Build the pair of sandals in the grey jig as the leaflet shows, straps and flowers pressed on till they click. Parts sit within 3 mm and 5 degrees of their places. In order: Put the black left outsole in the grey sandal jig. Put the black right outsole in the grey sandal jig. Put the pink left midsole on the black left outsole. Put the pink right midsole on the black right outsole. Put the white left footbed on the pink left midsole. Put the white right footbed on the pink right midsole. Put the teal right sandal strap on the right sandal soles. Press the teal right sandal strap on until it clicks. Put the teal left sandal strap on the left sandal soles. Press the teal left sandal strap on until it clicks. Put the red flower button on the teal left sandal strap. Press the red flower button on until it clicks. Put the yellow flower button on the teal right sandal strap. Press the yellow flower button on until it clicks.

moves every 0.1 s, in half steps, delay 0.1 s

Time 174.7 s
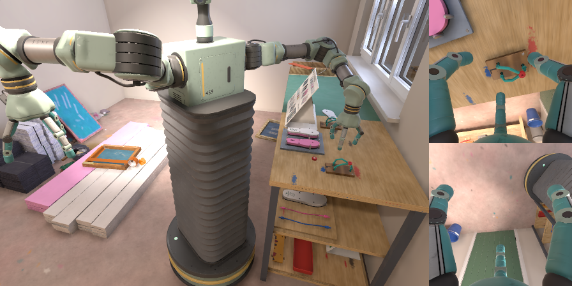C531 R390575386500600500582500558142t500418647i571541647m429541647e458520380 L641642491500600500600500492092t500554646i547473646m453473647e624552552

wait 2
B498502499
B494505498
B489510496
B485513495
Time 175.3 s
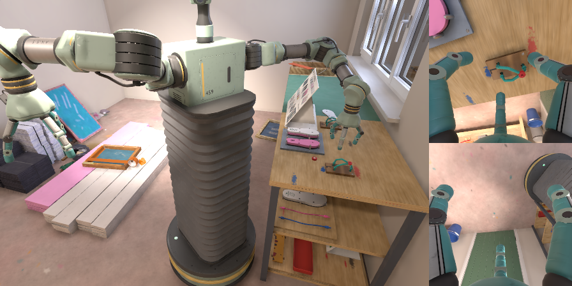C531 R389576386500600500582500558142t500418647i571541647m429541647e458520381 L641642491500600500600500491092t500554646i547473646m453473647e624552553

B481517493
B477521492
B473525491
B470528489
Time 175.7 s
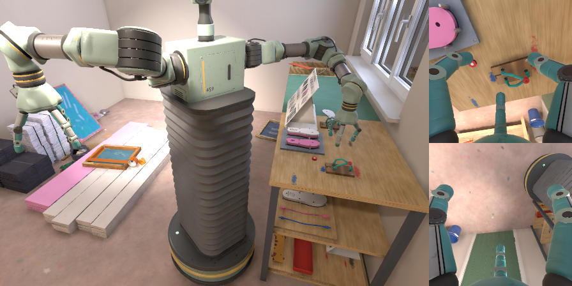C531 R388575399500600500583500556142t500418647i571541647m429541647e457520392 L642642498500600500599500490092t500554646i547473646m453473647e626552561

B467531488
B463534487
B460537486
B457540484
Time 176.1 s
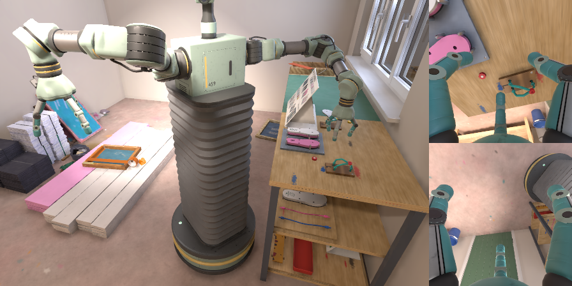C531 R387575420500600500585500553142t500418647i571541647m429541647e456520411 L645642511500600500599500486092t500554646i547473646m453473647e630552574

B454542483
B451544483
B450547482
B448549481
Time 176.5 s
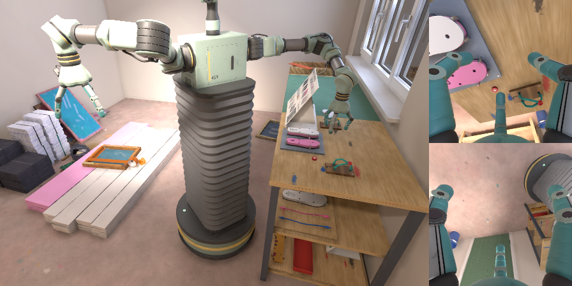C531 R387575450500600500587500549142t500418647i571541647m429541647e454520437 L648642529500600500598500482092t500554646i547473646m453473647e637552592

B446550480
B445551480
B444553480
B443553480
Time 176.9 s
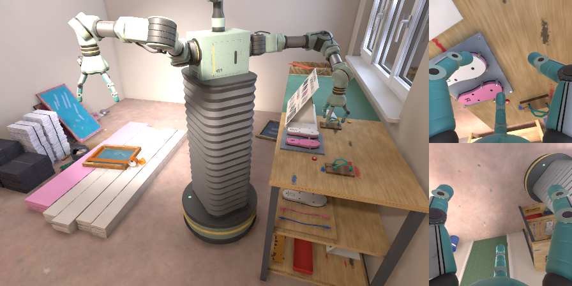C531 R388575486500600500590500544142t500418647i571541647m429541647e455520469 L654642550500600500597500476092t500554646i547473646m453473647e646552613

B442553479
B443554479
B443554479
B443553480
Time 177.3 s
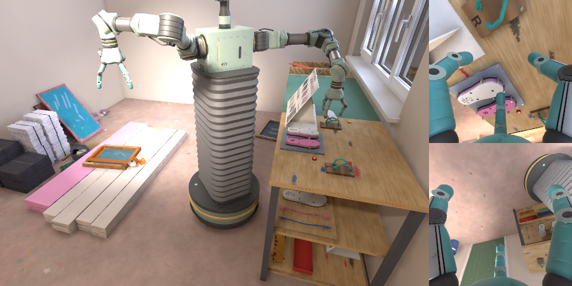C531 R392575524500600500592500539142t500418647i571541647m429541647e458520503 L661642572500600500595500470092t500554646i547473646m453473647e657552635

B444552480
B445551480
B446550480
B448548481
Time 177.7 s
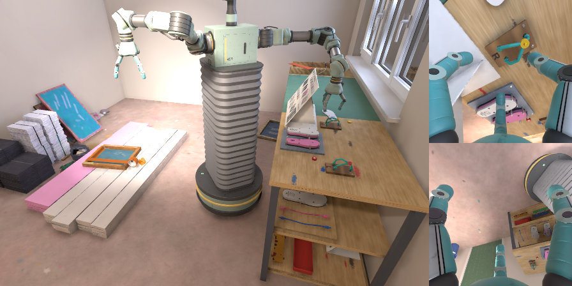C531 R398575560500600500594500534142t500418647i571541647m429541647e463520536 L669642593500600500594500465092t500554646i547473646m453473647e669552656

B450546482
B452544483
B455542484
B458540485
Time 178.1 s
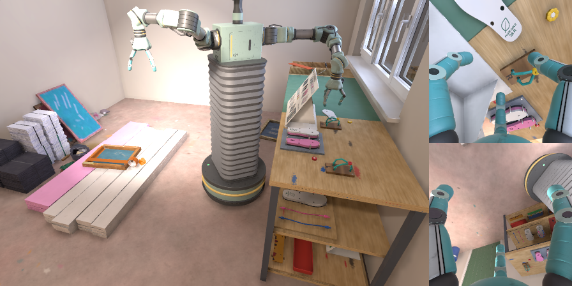C531 R405575593500600500596500528142t500418647i571541647m429541647e468520565 L677642611500600500592500460092t500554646i547473646m453473647e680552675

B460537486
B463534487
B467530488
B471527489
